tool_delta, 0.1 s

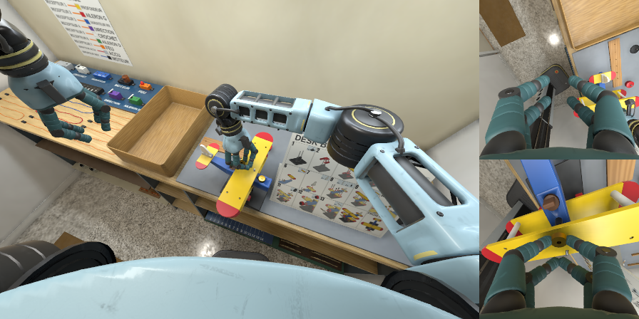R 18 480 289, 27 92 -27, 70 0 71, 16, tips 18 -16 130, 19 16 130, -19 5 127, -19 -6 126. L -329 277 262, 0 100 0, 66 0 75, 26, tips 19 21 131, 19 -21 131, -19 -21 131, -19 21 131. Base. Head 5 57. Camera 693, 0 84 54, 100 0 0

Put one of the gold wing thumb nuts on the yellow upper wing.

R501491499527500565486t500513495i500479491m500491495r500508495 L500500500500500500501t500501500i500500500m500500500r500500500 B500500500
